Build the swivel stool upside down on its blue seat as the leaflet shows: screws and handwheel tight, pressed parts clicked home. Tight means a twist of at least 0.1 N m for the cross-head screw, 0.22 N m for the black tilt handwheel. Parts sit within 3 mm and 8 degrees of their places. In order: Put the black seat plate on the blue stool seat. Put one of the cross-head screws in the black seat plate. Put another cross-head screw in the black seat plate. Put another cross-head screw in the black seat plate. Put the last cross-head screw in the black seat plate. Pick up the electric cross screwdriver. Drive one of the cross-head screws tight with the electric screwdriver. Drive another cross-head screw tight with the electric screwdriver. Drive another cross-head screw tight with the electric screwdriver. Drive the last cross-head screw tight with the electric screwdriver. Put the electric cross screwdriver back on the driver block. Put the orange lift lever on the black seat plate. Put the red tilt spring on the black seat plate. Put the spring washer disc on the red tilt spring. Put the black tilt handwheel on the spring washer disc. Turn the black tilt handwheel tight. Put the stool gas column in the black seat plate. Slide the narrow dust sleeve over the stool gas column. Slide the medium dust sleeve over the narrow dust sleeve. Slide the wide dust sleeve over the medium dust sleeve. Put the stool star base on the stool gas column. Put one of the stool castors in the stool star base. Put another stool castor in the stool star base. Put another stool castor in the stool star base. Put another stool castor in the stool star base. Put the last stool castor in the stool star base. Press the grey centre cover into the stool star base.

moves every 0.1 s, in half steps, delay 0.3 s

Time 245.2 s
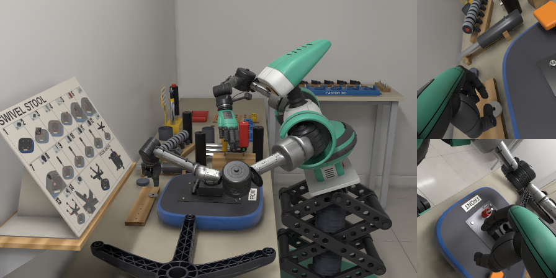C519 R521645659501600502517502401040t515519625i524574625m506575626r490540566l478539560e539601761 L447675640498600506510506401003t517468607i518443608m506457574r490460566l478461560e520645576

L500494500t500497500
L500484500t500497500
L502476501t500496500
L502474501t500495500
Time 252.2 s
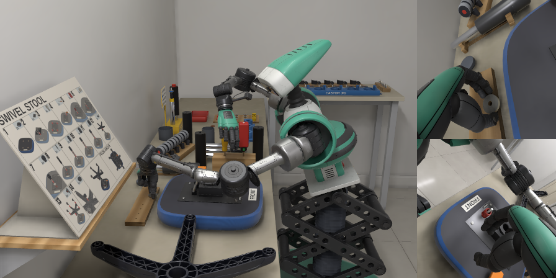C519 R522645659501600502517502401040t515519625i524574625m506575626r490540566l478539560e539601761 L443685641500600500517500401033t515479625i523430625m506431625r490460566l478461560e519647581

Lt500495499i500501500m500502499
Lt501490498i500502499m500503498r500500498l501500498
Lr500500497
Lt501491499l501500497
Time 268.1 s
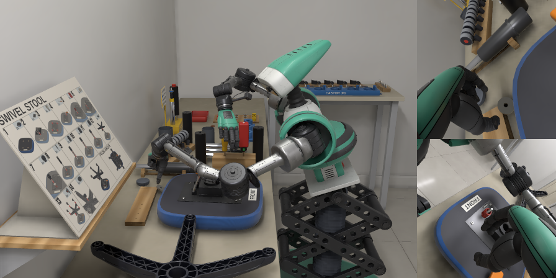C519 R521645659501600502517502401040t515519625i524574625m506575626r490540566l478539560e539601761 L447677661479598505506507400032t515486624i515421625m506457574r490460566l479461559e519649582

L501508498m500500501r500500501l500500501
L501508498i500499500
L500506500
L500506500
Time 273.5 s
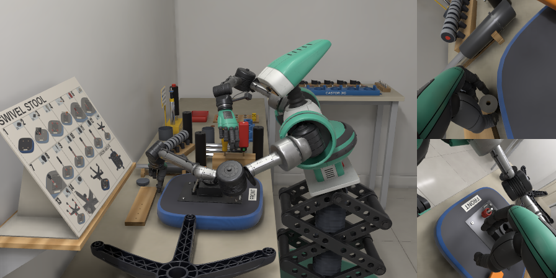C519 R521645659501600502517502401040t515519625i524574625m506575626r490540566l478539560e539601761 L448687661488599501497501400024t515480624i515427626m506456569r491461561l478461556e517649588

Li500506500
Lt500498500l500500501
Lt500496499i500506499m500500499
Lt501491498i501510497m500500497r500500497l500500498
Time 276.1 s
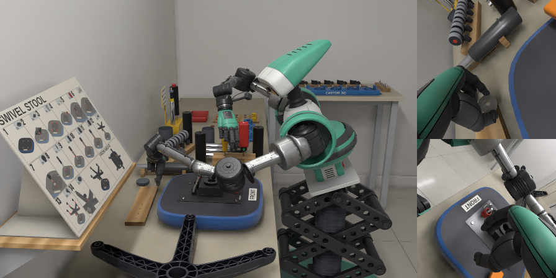C519 R521645659501600502517502401040t515519625i524574625m506575626r490540566l478539560e539601761 L447681661488599501497501400017t515476624i515432625m507455563r490458556l478458551e516647589

L554442479511508481500
L576448470512510475500
L586458459508504473500e526504441
L590466452502498472500e532502433
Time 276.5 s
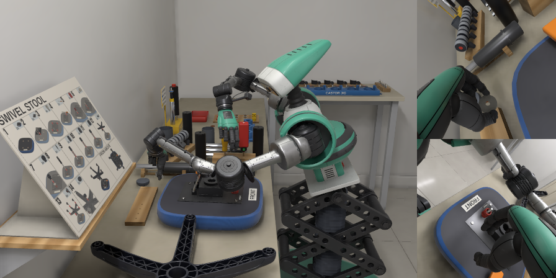C519 R521645659501600502517502401040t515519625i524574625m506575626r490540566l478539560e539601761 L450672660492600504495504400017t515476624i515432625m507455563r490458556l478458551e516645587

L589470448497494474500e536502433
L589474448497490474500e543500434
L589476448497490474500e547496434
L590476446496490476500
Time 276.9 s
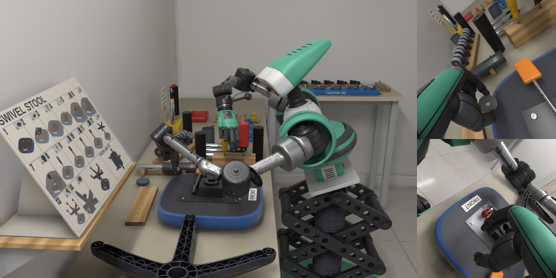C519 R521645659501600502517502401040t515519625i524574625m506575626r490540566l478539560e539601761 L468663652510599510494511401017t515476624i515432625m507455563r490458556l478458551e521645575

L590478446494490475500
L589476445495490473500
L589478445497492474500
L589478445496492476500
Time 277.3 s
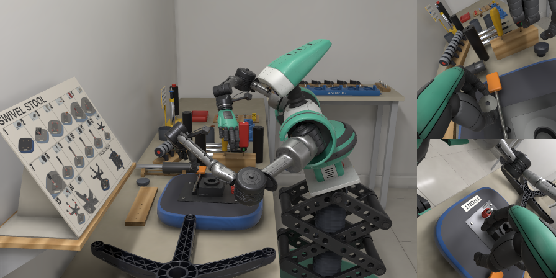C519 R521645659501600502517502401040t515519625i524574625m506575626r490540566l478539560e539601761 L488658641526596509503508400017t515476624i515432625m507455563r490458556l478458551e531645561

L588478447496490476500
L581482452495490478500
L559504464497494483500
L537526478499496488500
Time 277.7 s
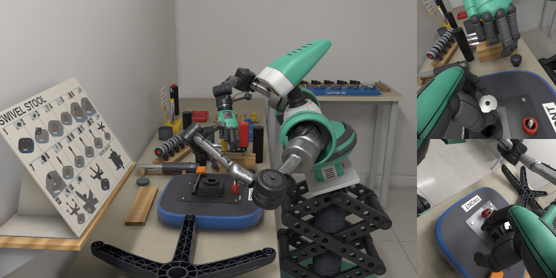C519 R521645659501600502517502401040t515519625i524574625m506575626r490540566l478539560e539601761 L508653629541591508511504401017t515476624i515432625m507455563r490458556l478458551e545641548

L517536488499498493500
L506534496
L500520500
L500506500
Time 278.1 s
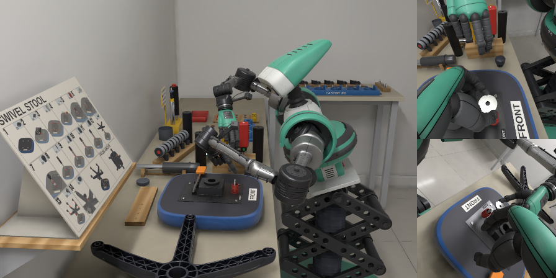C519 R522645659501600502517502401040t515519625i524574625m506575626r490540566l478539560e539601761 L521654621551585509516500401017t515476624i515432625m507455563r490458556l478458551e560633540

hold
hold
L500502500t500488497r499499500
L503506499497500501500
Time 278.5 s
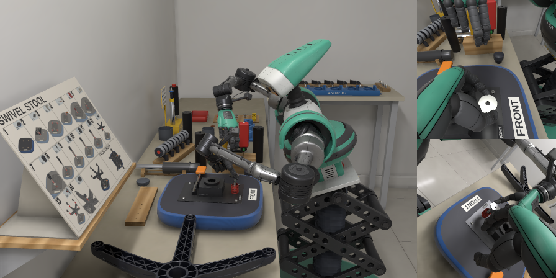C519 R521645659501600502517502401040t515519625i524574625m506575626r490540566l478539560e539601761 L522659621552585509517500401017t515476624i515432625m507455563r490458556l478458551e561632539

L504508497
L504506497497500501500
hold
hold
L500500500
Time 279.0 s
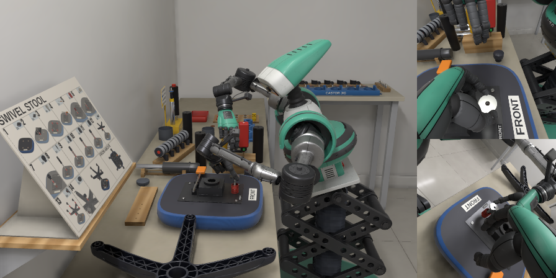C519 R521645659501600502517502401040t515519625i524574625m506575626r490540566l478539560e539601761 L522660620552585508517499401017t514475624i515432625m507455563r490457556l478458551e562632539

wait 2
L501500503
L501502503501500498500
L502504501
L502504501
L502504501
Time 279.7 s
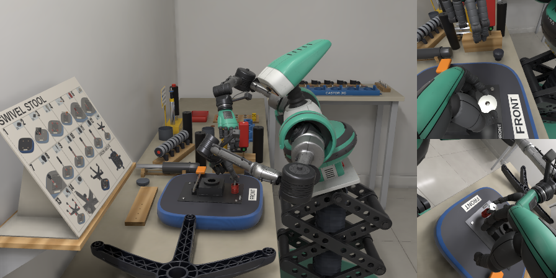C519 R521645659501600502517502401040t515519625i524574625m506575626r490540566l478539560e539601761 L522660620552585507517498401017t514475624i515432625m507455563r490457556l478458551e562632539

hold
L500504500
L500504500
L500504500
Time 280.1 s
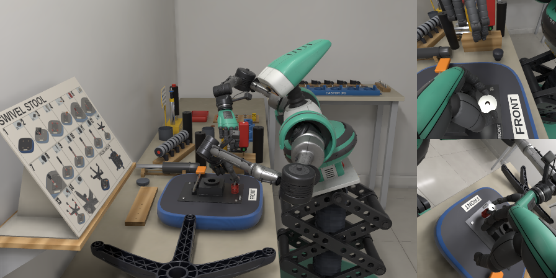C519 R521645659501600502517502401040t515519625i524574625m506575626r490540566l478539560e539601761 L522662621553585507517498401017t514475624i515432625m507455563r490457556l478458551e562632539

L500506500
L500508500
L500510500
L500510500
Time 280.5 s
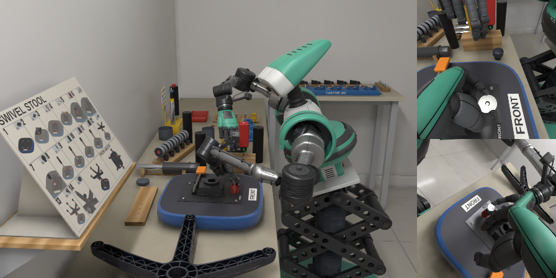C519 R521645659501600502517502401040t515519625i524574625m506575626r490540566l478539560e539601761 L522662621553585507517498401017t514475624i515432625m507455563r490457556l478458551e562632539

L500510500
L500510500
L502508501
L502504501
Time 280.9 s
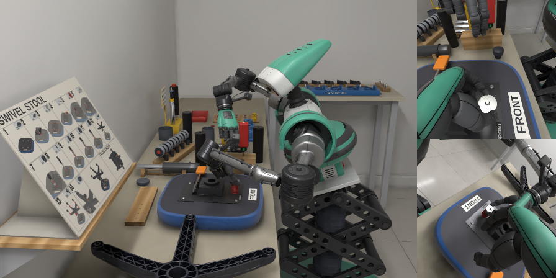C519 R521645659501600502517502401040t515519625i524574625m506575626r490540566l478539560e539601761 L522665621553585508517498401017t514475624i515432625m507455563r490457556l478458551e562633539

hold
hold
Lt501494499i501506499
Lt500500501i500501500
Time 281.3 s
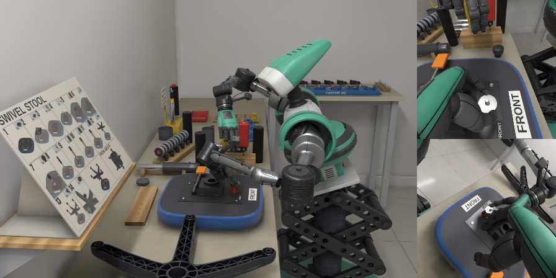C519 R521645659501600502517502401040t515519625i524574625m506575626r490540566l478539560e539601761 L522666621553585508517498401017t514475624i515432625m507455563r490457556l478458551e562633539

Lt500501500i500499500
Lt500501500i500498500
Lt500501499i500498500
Lt500502500i500497500
Lt500505500i500494500m500501504r500502503l501502502
Lm500500506r501503504l501502503
Lm500500507r500502506l501502505
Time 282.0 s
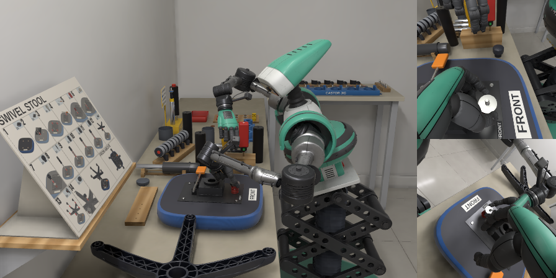C519 R521645659501600502517502401040t515519625i524574625m506575626r490540566l478539560e539601761 L522666621553585508517498401020t515478624i515430626m507455563r490457556l478458551e562633539

Lm500500506l500501503
Lm500501505r500500503
Lr500500502l500500502
Lm500500502r500500502
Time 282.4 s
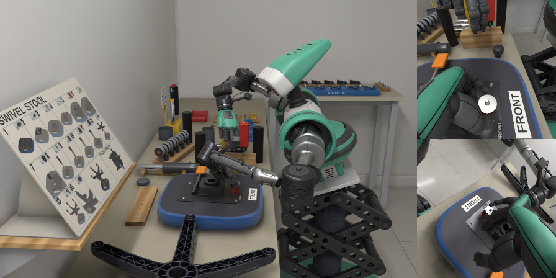C519 R521645659501600502517502401040t515519625i524574625m506575626r490540566l478539560e539601761 L522666621553585508517498401027t514482624i515424626m507456569r490460560l479460554e562633539

Lr500500502
L500498500r500500502l501500502
L500496500r500500502
L500486500
L500472500l500500501
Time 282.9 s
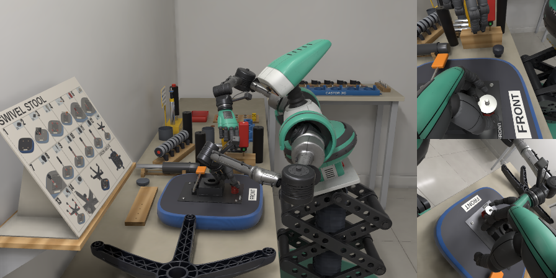C519 R521645659501600502517502401040t515519625i524574625m506575626r490540566l478539560e539601761 L522666621553585508517498401028t514483624i515424626m507456574r490460564l478461558e562633539

L502458501
L502446501
L500446500e490494502
L500456500e493492501
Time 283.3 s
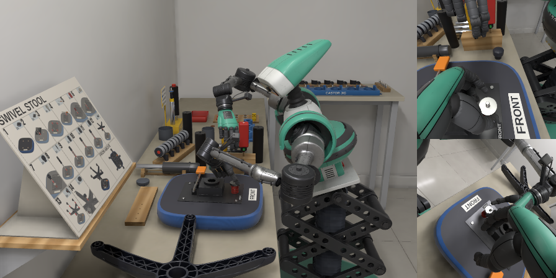C519 R521645659501600502517502401040t515519625i524574625m506575626r490540566l478539560e539601761 L522662621553585507517498401028t514483624i515424626m507456574r490460566l479461559e562633539

L500472500
L500486500
hold
hold
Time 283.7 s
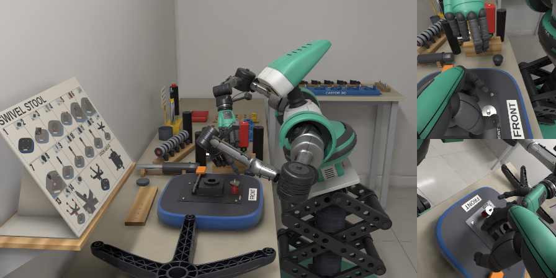C519 R521645659501600502517502401040t515519625i524574625m506575626r490540566l478539560e539601761 L522652621552585507517498401028t514483624i515424626m507456574r490460566l479461559e560631539

hold
Lt501501500i500498500m500500501
Lt500507501i501491501m499499512
Lt500517501i504483501m498488533
Lt500525499i505476499m499459547
Lt501523498i506480498m500445539
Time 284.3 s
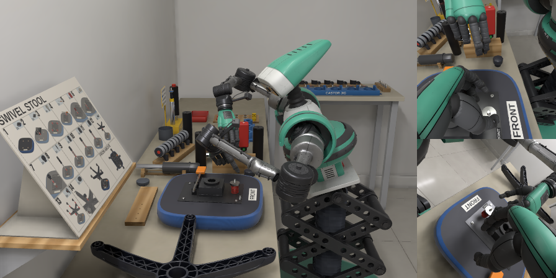C519 R521645659501600502517502401040t515519625i524574625m506575626r490540566l478539560e539601761 L522651621553585507517498401028t515483624i515423626m507456574r490460566l479461559e560631539

Li505487498m502450519
Lm501472503
Lm501488499
hold
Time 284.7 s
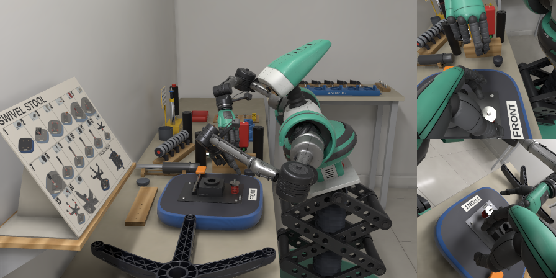C519 R521645659501600502517502401040t515519625i524574625m506575626r490540566l478539560e539601761 L522651621553585507517498401080t515506624i520399626m505423622r490460566l479461559e560631539

hold
hold
R500482500 Lt499491501i501505500m500505500
R500460500 L501500503t499485501i501511500m500511500
